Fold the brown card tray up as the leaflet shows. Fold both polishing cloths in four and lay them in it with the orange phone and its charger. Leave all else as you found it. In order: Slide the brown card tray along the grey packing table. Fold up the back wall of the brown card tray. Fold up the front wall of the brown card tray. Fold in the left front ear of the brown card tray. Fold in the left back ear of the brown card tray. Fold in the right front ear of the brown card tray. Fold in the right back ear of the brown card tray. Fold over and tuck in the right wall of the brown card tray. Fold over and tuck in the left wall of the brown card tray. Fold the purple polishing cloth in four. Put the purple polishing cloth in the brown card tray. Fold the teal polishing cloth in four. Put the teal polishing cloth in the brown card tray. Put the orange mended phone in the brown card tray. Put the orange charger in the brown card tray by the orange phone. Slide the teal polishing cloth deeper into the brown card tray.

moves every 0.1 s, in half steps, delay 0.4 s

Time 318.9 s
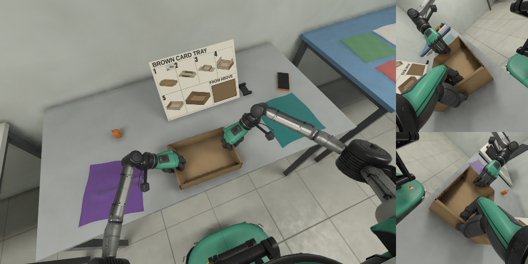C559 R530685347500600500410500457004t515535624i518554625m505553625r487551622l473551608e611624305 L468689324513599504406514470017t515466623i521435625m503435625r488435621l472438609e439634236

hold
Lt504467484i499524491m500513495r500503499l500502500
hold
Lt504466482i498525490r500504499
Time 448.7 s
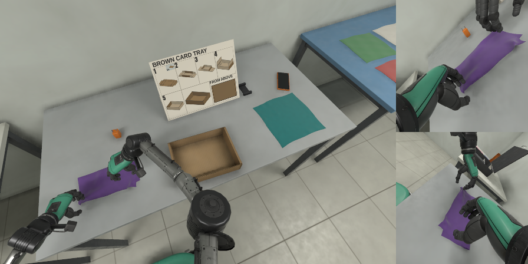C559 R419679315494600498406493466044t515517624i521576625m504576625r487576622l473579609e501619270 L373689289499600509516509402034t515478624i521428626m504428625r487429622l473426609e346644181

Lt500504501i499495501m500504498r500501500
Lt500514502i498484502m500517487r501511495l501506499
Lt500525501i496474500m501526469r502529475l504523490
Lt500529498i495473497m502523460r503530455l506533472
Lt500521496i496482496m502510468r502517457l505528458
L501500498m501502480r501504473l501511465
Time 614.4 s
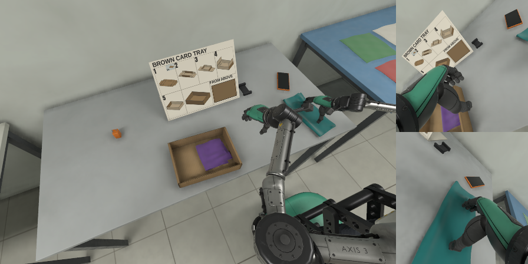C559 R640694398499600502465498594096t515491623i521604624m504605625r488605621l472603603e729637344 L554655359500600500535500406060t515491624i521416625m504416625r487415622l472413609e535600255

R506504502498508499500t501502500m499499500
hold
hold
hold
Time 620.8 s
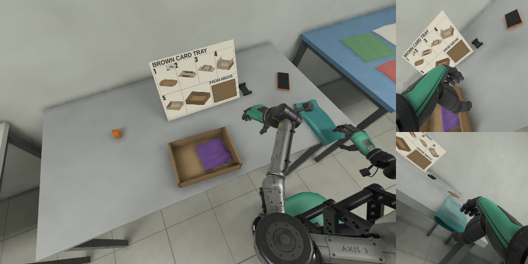C559 R656695358477575562474433570059t515513624i521586625m504587625r488587621l472589609e752643318 L554655359500600500535500406060t515491624i521416625m504416625r487415622l472413609e535600255

R490498529
R492500525
R495498513
hold
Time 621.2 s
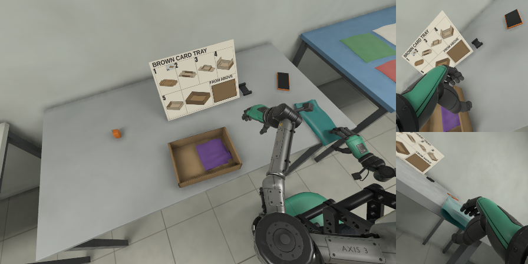C559 R654698363475570566475429566064t515508624i521586625m504587625r488587621l472589609e749644319 L554655359500600500535500406060t515491624i521416625m504416625r487415622l472413609e535600255

R500498500
R500500500
Rt500503500i500497500m500497500r500497500l500498500
R501498498t500509500i500492500m500492500r500491500l500492500
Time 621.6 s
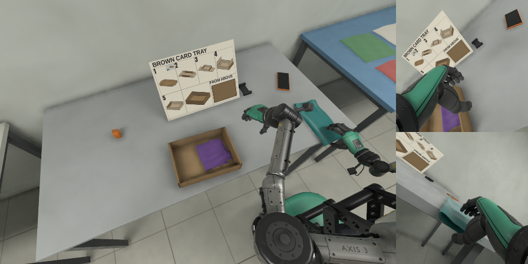C559 R653698366475571566475429566064t515508624i521586625m504587625r488587621l472589609e748644321 L554655359500600500535500406060t515491624i521416625m504416625r487415622l472413609e535600255

R502494496t500513500i500488500m500488500r500488500l500489500
R502494494t500502500i500496500m500495500r500494500l500494500
R502494494t500507499i500496499m500498499r500495500l500495500
R502494496t501517497i500492499m500496499r500496500l500495500
R502494496t502528493i499486497m500493498
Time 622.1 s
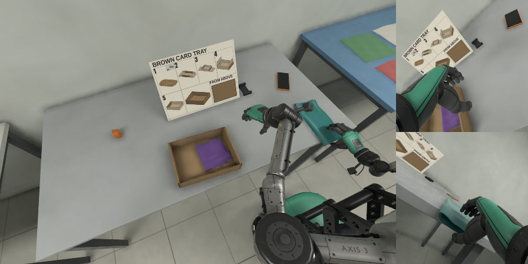C559 R653698366475571566475429566054t515513624i521581625m504581625r488581622l473583610e749644321 L554655359500600500535500406060t515491624i521416625m504416625r487415622l472413609e535600255

R502494494t500497501i500500501m500499501r500498500l500499500
R502492496t500497501i500502501m500501501r500498500l500499500
R501492498t499490502i501505501m500500501r499500500l500501500
R502494496t499499501i500498500m500497500r500498500l500498500
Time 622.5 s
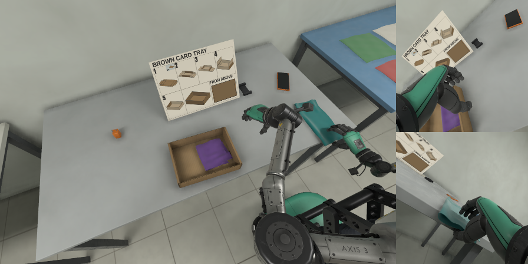C559 R653697365475571566475429566029t516527623i521569624m504573624r488573622l473575609e749643320 L554655359500600500535500406060t515491624i521416625m504416625r487415622l472413609e535600255

R502496494t500506501i500492500m500492500r500492500l500493500
R502496494m500491500r500493500l500492500
R503498493t501508499i500497500m500498500
R503498493t500502500i500499500m500499500l500498500
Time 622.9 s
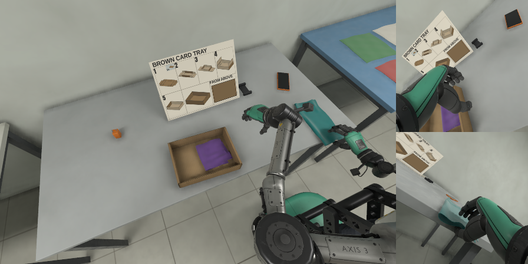C559 R654695364475571566475429566035t515522624i521571625m504573625r487572622l473575609e750643320 L554655359500600500535500406060t515491624i521416625m504416625r487415622l472413609e535600255

R503498493t500502500i500499500m500498500r500496500l500496500
R502496494t500509497i500494499m500496499r500495500l500495500
R502496494t499501500i500499500m500498500r500498500l500498500
R503498493t499503500i500496500m500495500r500497500l500497500
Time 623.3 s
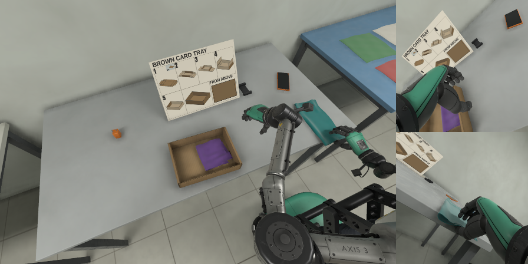C559 R654695363475571566475429566021t516530624i521565625m504567625r487565622l472567609e751643320 L554655359500600500535500406060t515491624i521416625m504416625r487415622l472413609e535600255

Rr500495500l500494500
R502502494t500503500i500496500m500495500
R502504496t500504500i500496500m500495500r500495500l500494500
R502504496i500496500m500495500r500495500l500494500
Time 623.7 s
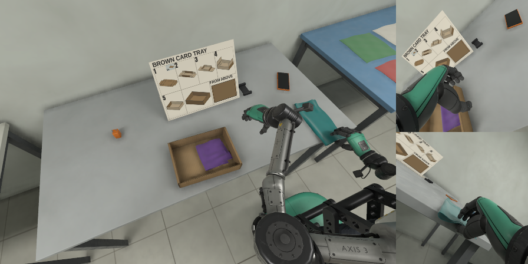C559 R655694362475571566475429566014t515534623i521562625m504564625r487561622l472563609e751642319 L554655359500600500535500406060t515491624i521416625m504416625r487415622l472413609e535600255

R502504496t500503500i500496500m500495500r500495500l500494500
R502502496t500504500i500496500m500495500r500494500l501494500
R502502496i500496500m500495500r500494500
Rt500505500i500495500m500494500
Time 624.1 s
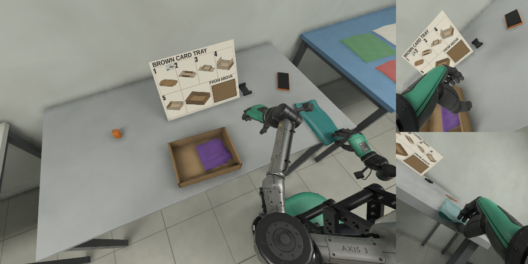C559 R655695361475570566475429566006t515537624i521557625m504557625r487556622l472556610e751643319 L554655359500600500535500406060t515491624i521416625m504416625r487415622l472413609e535600255

R500500500t500506500i500494500m500494500
Rt500505499i500493498
Rt501512497m501495498
Rt502524491i499488495m501492495
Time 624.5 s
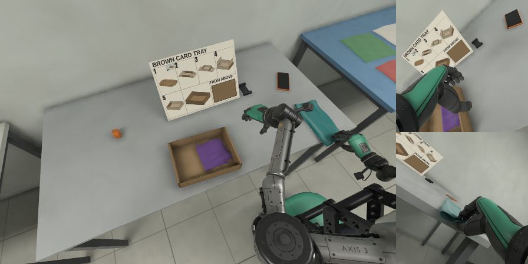C559 R655695360475571566475429566001t515538625i521554626m504552626r487549622l473550610e751643319 L554655359500600500535500406060t515491624i521416625m504416625r487415622l472413609e535600255

Rt504535485i498484493m501489494
Rt504536484i497483493
Rt504536484
hold
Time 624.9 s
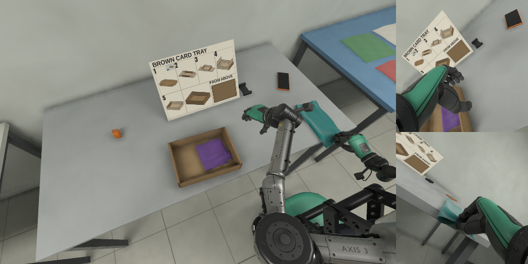C559 R655695360475571566475429566000t515536626i522550626m504550627r487547622l473549610e751643319 L554655359500600500535500406060t515491624i521416625m504416625r487415622l472413609e535600255

hold
Rt505535485
hold
R500496500498500499500
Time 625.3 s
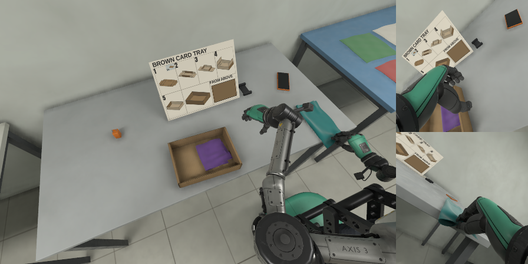C559 R655695360475571566475429566000t514538626i523549625m501550627r487547622l473549610e751643319 L554655359500600500535500406060t515491624i521416625m504416625r487415622l472413609e535600255

R499488502t505535485
R498480504496500498500
R498476506
R498474506496500498500
R497474507
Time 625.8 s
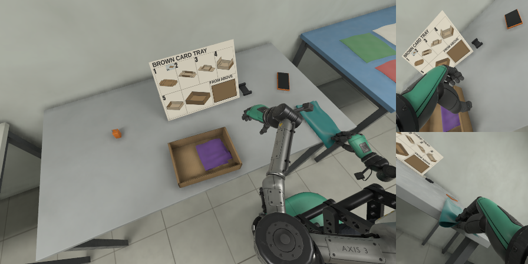C559 R655694360475571566474430566000t513539626i523549625m501550627r487547622l473549610e752642319 L554655359500600500535500406060t515491624i521416625m504416625r487415622l472413609e535600255

R496476509496500498500
R497478512496500498500
R497476514493502497500
R495476517487502495500e502488520
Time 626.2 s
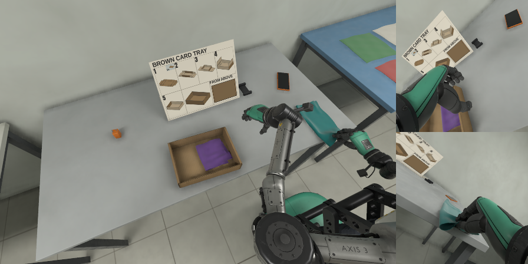C559 R655689361476573564474432568000t513539626i523550625m501550627r487547622l473549610e753641320 L554655359500600500535500406060t515491624i521416625m504416625r487415622l472413609e535600255

R494476519481502494500
R494476521479500494500
R493476523480500492500
R492476525480500492500
